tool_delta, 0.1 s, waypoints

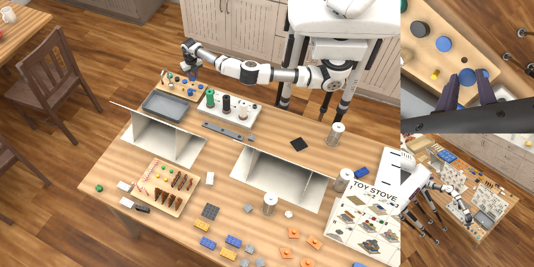R -142 1321 1279, -1 100 0, 89 0 46, 28. Base. Camera 2249, -6 82 56, 100 8 0

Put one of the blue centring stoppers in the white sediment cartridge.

R427525436499499529472 B500500500
